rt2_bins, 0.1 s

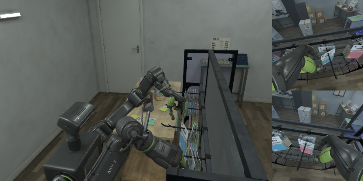R 504 -164 582, 6 47 -88, 98 -21 -5, 19, tips 15 30 124, 24 64 126, 6 64 125, -10 40 65, -21 39 57. L 504 118 585, 4 -46 -89, -98 -19 6, 20, tips 15 -29 124, 24 -64 125, 6 -64 125, -10 -39 64, -21 -39 58. Base. Camera 539 -719 1091, -23 88 -40, 97 24 -4

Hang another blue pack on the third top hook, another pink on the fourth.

0 110 127 128 128 130 133 205 128 128 128 128 128 128 128 128 128 128 128 128 128 128 128 110 130 127 128 131 123 205 128 128 128 128 128 128 128 128 128 128 127 129 128 128 128 128 128 128
